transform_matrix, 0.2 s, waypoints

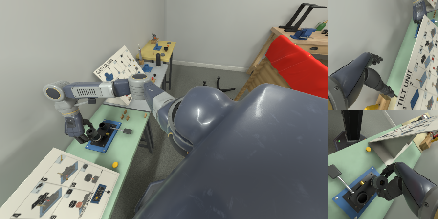R 534 -88 121, 15 -21 -97, -58 77 -26, 39, tips 14 20 124, 24 75 125, 6 74 125, -10 40 63, -21 39 57. L 387 345 325, 0 0 -100, -94 35 0, 96, tips 15 12 123, 21 -106 124, 4 -106 125, -13 -107 122, -28 -104 102. Base. Head -57 50. Camera 75 -63 625, 34 -54 -77, -84 -54 0
right matrix: -0.797 -0.584 0.153 0.534 -0.604 0.769 -0.212 -0.088 0.006 -0.261 -0.965 0.121; gripper: 0.039; thumb: 0.014 0.020 0.124; index: 0.024 0.075 0.125; middle: 0.006 0.074 0.125; ring: -0.010 0.040 0.063; little: -0.021 0.039 0.057
left matrix: -0.346 -0.938 0.000 0.387 -0.938 0.346 0.001 0.345 0.000 0.001 -1.000 0.325; gripper: 0.096; thumb: 0.015 0.012 0.123; index: 0.021 -0.106 0.124; middle: 0.004 -0.106 0.125; ring: -0.013 -0.107 0.122; little: -0.028 -0.104 0.102
base: 0.000 0.000 0.000
head: -1.003 0.876

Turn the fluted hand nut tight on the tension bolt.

right matrix: -0.983 -0.180 0.042 0.535 -0.185 0.948 -0.259 -0.088 0.007 -0.262 -0.965 0.120; gripper: 0.025; thumb: 0.019 0.049 0.116; index: 0.022 0.058 0.121; middle: 0.005 0.058 0.120; ring: -0.010 0.040 0.060; little: -0.021 0.039 0.055
left matrix: -0.346 -0.938 0.000 0.387 -0.938 0.346 0.001 0.345 0.000 0.000 -1.000 0.324
head: -1.002 0.876
